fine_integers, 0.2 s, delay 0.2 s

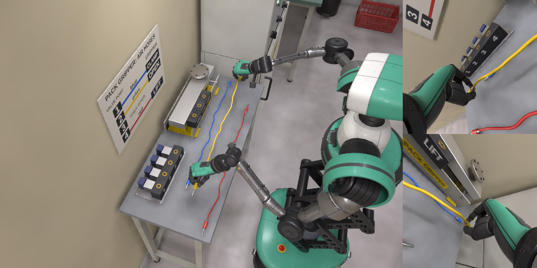R 540 -371 123, 8 -37 -93, 99 -5 10, 2, tips 15 33 124, 16 57 126, 6 44 68, -9 40 60, -21 40 54. L 544 240 88, 9 36 -93, -99 -2 -11, 2, tips 15 -35 124, 16 -59 126, 6 -44 68, -10 -40 59, -21 -40 54. Base. Camera 324 770 1188, 21 -56 -80, -94 -34 -1
53971,-37108,12328,20480,19048,-2844,225,1493,3322,12431,1573,5722,12600,629,4372,6831,-944,3986,6021,-2065,3966,5446,54381,23963,8789,-20217,19374,2658,157,1471,-3516,12417,1593,-5923,12574,637,-4422,6766,-954,-4010,5944,-2114,-3987,5387,0,0,0

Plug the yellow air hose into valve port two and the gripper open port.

54217,-31228,17193,23968,18780,2402,0,1693,4726,11930,1873,4304,12091,634,4384,6346,-1040,4080,5728,-2091,4052,5175,54783,26475,12031,-23785,19095,-2433,45,1768,-5427,11714,1861,-4098,11858,643,-4431,6283,-1052,-4137,5611,-2114,-4087,5187,27,26,0
